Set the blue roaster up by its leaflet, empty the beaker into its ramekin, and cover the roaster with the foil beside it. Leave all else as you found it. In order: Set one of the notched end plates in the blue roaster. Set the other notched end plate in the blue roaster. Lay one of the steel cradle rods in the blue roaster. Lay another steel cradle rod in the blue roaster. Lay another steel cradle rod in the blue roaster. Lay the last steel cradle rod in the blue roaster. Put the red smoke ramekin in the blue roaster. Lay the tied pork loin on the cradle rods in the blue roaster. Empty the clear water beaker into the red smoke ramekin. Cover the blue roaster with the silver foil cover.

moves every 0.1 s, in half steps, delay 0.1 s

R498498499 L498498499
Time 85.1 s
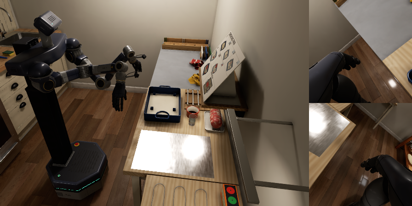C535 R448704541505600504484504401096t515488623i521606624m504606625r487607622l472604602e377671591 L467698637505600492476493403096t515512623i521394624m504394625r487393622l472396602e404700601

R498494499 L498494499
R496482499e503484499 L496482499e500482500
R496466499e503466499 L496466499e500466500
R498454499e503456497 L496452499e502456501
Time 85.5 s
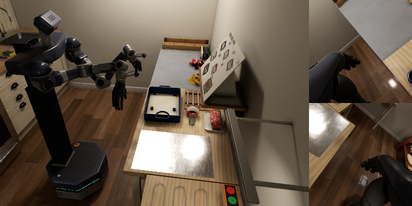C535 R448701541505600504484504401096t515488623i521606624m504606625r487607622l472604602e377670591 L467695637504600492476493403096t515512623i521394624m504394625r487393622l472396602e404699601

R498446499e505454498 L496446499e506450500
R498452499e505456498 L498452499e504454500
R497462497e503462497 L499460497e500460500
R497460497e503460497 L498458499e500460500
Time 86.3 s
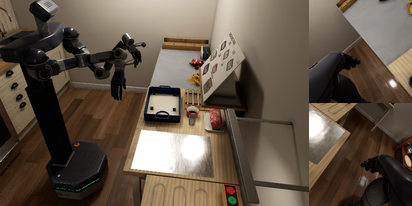C535 R448682541505600504484504401096t515488623i521606624m504606625r487607622l472604602e377651591 L467676637505600492476493403096t515512623i521394624m504394625r487393622l472396602e405680601

hold
hold
hold
hold
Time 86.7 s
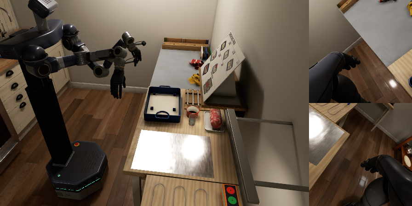C535 R448680541505600504484504401096t515488623i521606624m504606625r487607622l472604602e377647591 L467675637505600492476493403096t515512623i521394624m504394625r487393622l472396602e404676602

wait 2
Lr500504501
Li501500500m501500500r500524499l501512505
Li502500500m502500500r501557481l505543504
Li502500500r502558455l507562480
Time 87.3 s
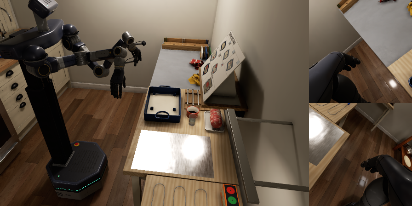C535 R448680541505600504484504401096t515488623i521606624m504606625r487607622l472604602e377647591 L467674637505600492476493403096t515512623i521394624m504394625r487402623l472399604e404676602

Lr503535451l505548456
Lr501510470l502519459
Lr501501490l500501478
Ll500498494
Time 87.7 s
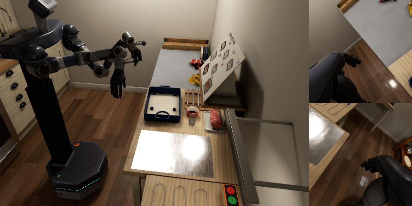C535 R448680541505600504484504401096t515488623i521606624m504606625r487607622l472604602e377647591 L467674637505600492476493403096t515512623i523395624m506394625r490460572l478463568e404676602

Lr500499496l501499496
L499498502501502498500r500499496
L504500512501504498500
L510502525503508497500e507510526
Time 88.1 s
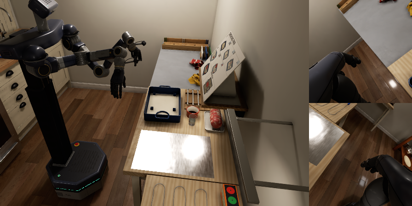C535 R448680541505600504484504401096t515488623i521606624m504606625r487607622l472604602e377647591 L467674637505600492475493403096t515512623i523394624m506394625r490460567l479461560e404676602

L514504537504512495500e508518541
L517506547507518494500e505522549
L520508554507522492500e502526558
L519510558509524493500e500528568
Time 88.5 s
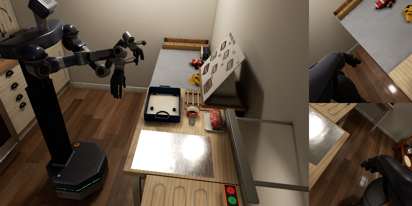C535 R448680541505600504484504401096t515488623i521606624m504606625r487607622l472604602e377647591 L471676645507600494466497406096t515512623i523394624m506394625r490460566l479461559e405680609

L517514562509528493500e494532573
L514520565511532493500e487534576
L509524563510534495500e477534579
L502528556510534495500e466534579
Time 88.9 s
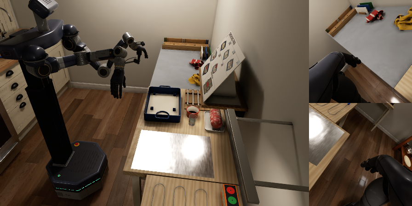C535 R448680541505600504484504401096t515488623i521606624m504606625r487607622l472604602e377647591 L475679659511599500447506415096t515512623i523394624m506394625r490460566l479461559e403687625

L498530551508536495500e457534576
L491534541507538494500e451534569
L486538533504538495500e445532561
L482540521502536494500e441530550
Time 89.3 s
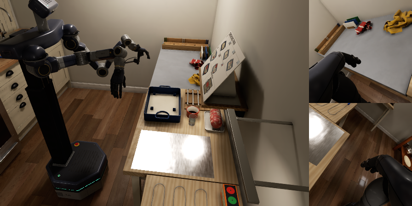C535 R448680541505600504484504401096t515488623i521606624m504606625r487607622l472604602e377647591 L476686671515599503426513434096t515512623i523394624m506394625r490460566l479461559e394694642

L477536511501534492500e438526541
L475534504497530490500e439524533
L475528497495528492500e444520524
L476524491493524491500e449516515
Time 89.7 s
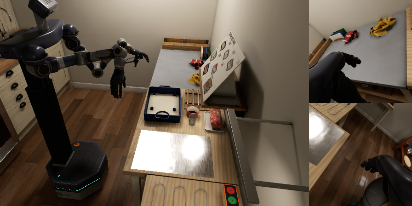C535 R448680541505600504484504401096t515488623i521606624m504606625r487607622l472604602e377647591 L471695675520598499412517455096t515512623i523394624m506394625r490460566l479461559e381701652

L477518487493520489500e454514509
L480512486493516489500e460512504
L483508487493514491500e470508501
L486504491494510493500e478506501
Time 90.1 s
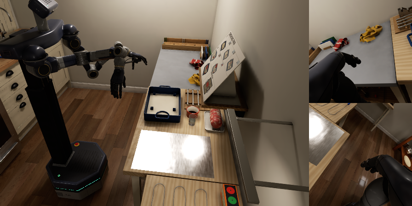C535 R448680541505600504484504401096t515488623i521606624m504606625r487607622l472604602e377647591 L467700672527596490408523469096t515512623i523394624m506394625r490460566l479461559e370704654

L490500492498506495500e487504501
hold
hold
hold
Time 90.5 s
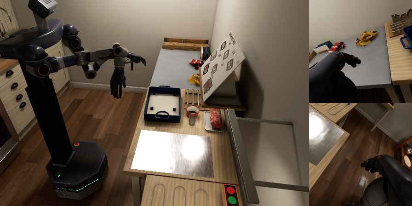C535 R448680541505600504484504401096t515488623i521606624m504606625r487607622l472604602e377647591 L466700671530595487407525473096t515512623i523394624m506394625r490460566l479461559e366705654

L496500499
hold
R497502501503500499500
R499504508505498498500
R501506515510496495500e500502500
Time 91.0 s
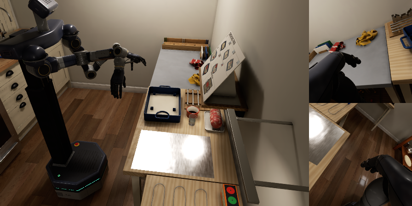C535 R448681542505600505484506401096t515488623i521606624m504606625r487607622l472604602e377647591 L465701671530595487407525473096t515512623i523394624m506394625r490460566l479461559e366705653

R502508522515496495500e498508499
R501510530519496494500e498510499 L499498497
R503512537522492491500e496512500
R505512544527490491500e493510502
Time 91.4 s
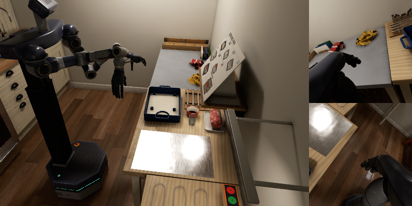C535 R450683548509598517488518402096t515488623i521606624m504606625r487607622l472604602e376649591 L466701671530595487407525473096t515512623i523394624m506394625r490460566l479461559e366705653

R504516546531486490500e496510500
R501524539534478494500e500518496
R494534521535466498500e505520491
R490538503533460497500e509524486
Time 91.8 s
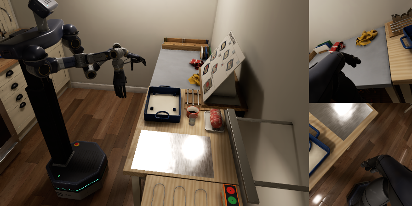C535 R451687559510590542503542409096t515488623i521606624m504606625r487607622l472604602e375652591 L466700671530595487407525473096t515512623i523394624m506394625r490460566l479461559e366705653

R488536491531458492500e510528485
R488532485528456487500e510526485
R488526481525456479500e511528481
R488518474521456474500e510530480
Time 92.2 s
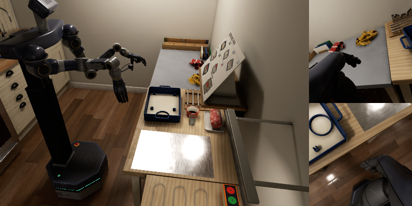C535 R448695558498578562535559427096t515488623i521606624m504606625r487607622l472604602e376658588 L466701670530595487407525473096t515512623i523394624m506394625r490460566l479461559e366705653

R488510468514456467500
R489504460510460461500
R490500452503462456500
R489496445495466451500e506528479
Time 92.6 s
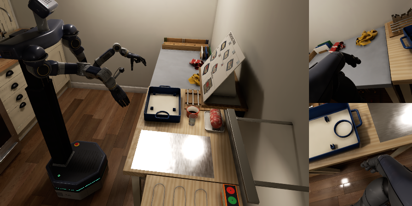C535 R446697551497572569570551450096t515488623i521606624m504606625r487607622l472604602e378664584 L466700671530595487407525473096t515512623i523394624m506394625r490460566l479461559e366705653

R486492441487470450500e503526482
R483488438480474452500e503526480
R481484437475476452500e505524481
R479480435470480455500e505522481
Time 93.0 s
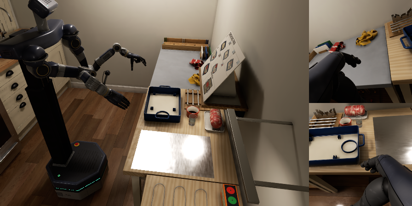C535 R444695537510579561592515465096t515488623i521606624m504606625r487607622l472604602e379670579 L466701671530595487407525473096t515512623i523394624m506394625r490460566l479461559e366705653

R479480437467484458500e503522482
R479478441465488461500e500520483
R478476445466490466500e501518485
R476476450466492470500e501514485
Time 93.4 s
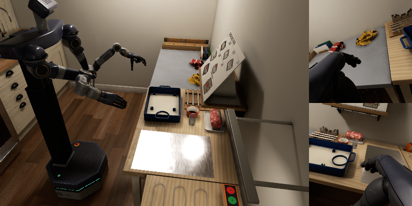C535 R441690523531586541595478477096t515488623i521606624m504606625r487607622l472604602e380675575 L466700671530595487407525473096t515512623i523394624m506394625r490460566l479461559e366705654

R478480456469494475500e500514487
R482482463472496479500e500512489
R483482470477498483500e498510493
R486486475481500489500e500506494
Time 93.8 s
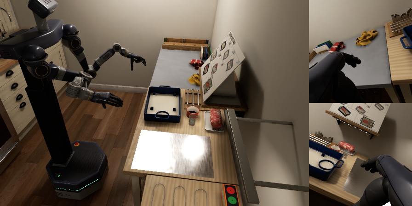C535 R437686513545586523589456488096t515488623i521606624m504606625r487607622l472604602e380678572 L466701671530595487407525473096t515512623i523394624m506394625r490460566l479461559e366705653

R489490483488500493500e500504496
R495494492493500495500e499502497
hold
R498500499
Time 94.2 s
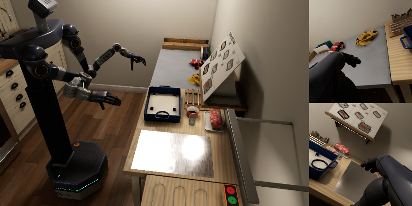C535 R436684510550585515587451492096t515488623i521606624m504606625r487607622l472604602e380679571 L466700671530595487407525473096t515512623i523394624m506394625r490460566l479461559e366705653

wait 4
R494498498
hold
hold
hold
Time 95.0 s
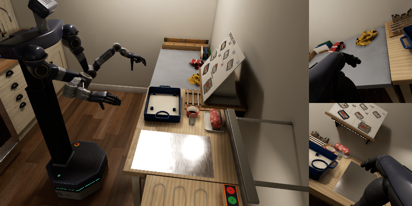C535 R436684510550585515587451492096t515488623i521606624m504606625r487607622l472604602e380679571 L466700671530595487407525473096t515512623i523394624m506394625r490460566l479461559e366705653

Re487522489
Re467550473
R497500497e456562462
Re451562458
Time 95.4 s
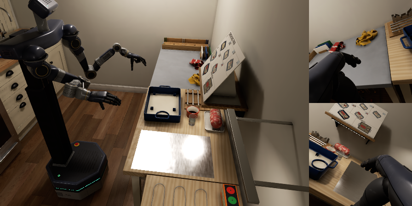C535 R436684510550586515587451492096t515488623i521606624m504606625r487607622l472604602e376685569 L466701671530595487407525473096t515512623i523394624m506394625r490460566l479461559e366705654

Re449558453
Re449552449
Re449546447
Re450540445
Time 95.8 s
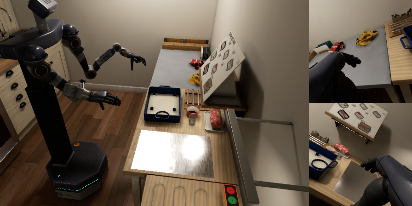C535 R436684510549586515587451492096t515488623i521606624m504606625r487607622l472604602e365698559 L466700671530595487407525473096t515512623i523394624m506394625r490460566l479461559e366705654

Re453534444
Re458528448
Re462522452
Re467516456
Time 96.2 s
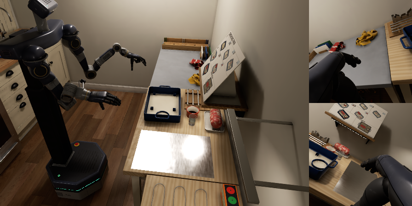C535 R436684510549586515587451492096t515488623i521606624m504606625r487607622l472604602e355705547 L466700670530595487407525473096t515512623i523394624m506394625r490460566l479461559e366705654

Re472512462
hold
hold
hold
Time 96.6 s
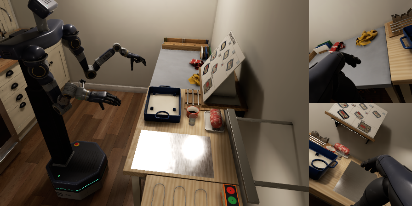C535 R436684510550585515587451492096t515488623i521606624m504606625r487607622l472604602e349708539 L466700670530595487407525473096t515512623i523394624m506394625r490460566l479461559e366705654

hold
B503502497
B510506492
B519511485
B528516478
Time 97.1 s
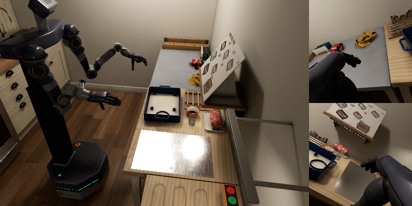C535 R436684509550585515586451491096t515488623i521606624m504606625r487607622l472604602e351708540 L469700669530594486407526475096t515512623i523394624m506394625r490460566l479461559e369705654

B535521472
B541525467
B547527462
B552529458
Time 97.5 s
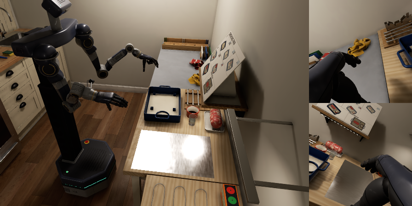C535 R448684507551585510585451483096t515488623i521606624m504606625r487607622l472604602e363708544 L495700663528595483405525484096t515512623i523394624m506394625r490460566l479461559e391705657

B555531456
B557532454
B558533454
B557532454
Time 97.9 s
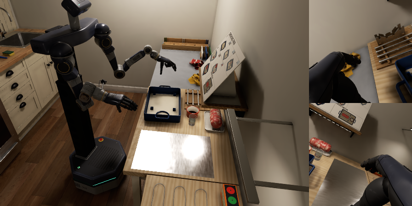C535 R463684500552585503582451471096t515488623i521606624m504606625r487607622l472604602e383708549 L531701648525595480403525497096t515512623i523394624m506394625r490460566l479461559e426705657

B555531456
B552530458
B547527462
B541524466
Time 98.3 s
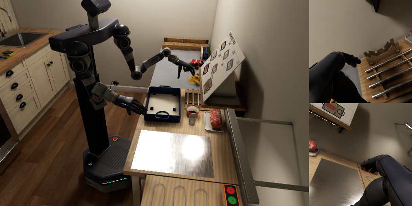C535 R476684492552585496578451460096t515488623i521606624m504606625r487607622l472604602e404708551 L564701630522595476404525510096t515512623i523394624m506394625r490460566l479461559e462705652

B535521471
B528517477
B520512484
B512507490
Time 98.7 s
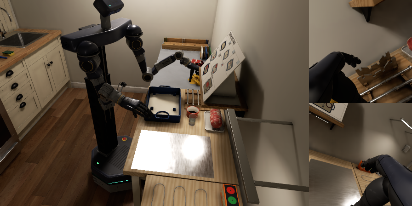C535 R484684486551586491574451454096t515488623i521606624m504606625r487607622l472604602e418708551 L583701616520595475405525518096t515512623i523394624m506394625r490460566l479461559e485705646

hold
hold
hold
hold
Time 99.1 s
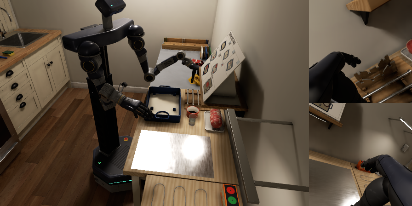C535 R484684485551585491573451453096t515488623i521606624m504606625r487607622l472604602e421708551 L584700614520595474405525519096t515512623i523394624m506394625r490460566l479461559e489705644

hold
hold
hold
hold
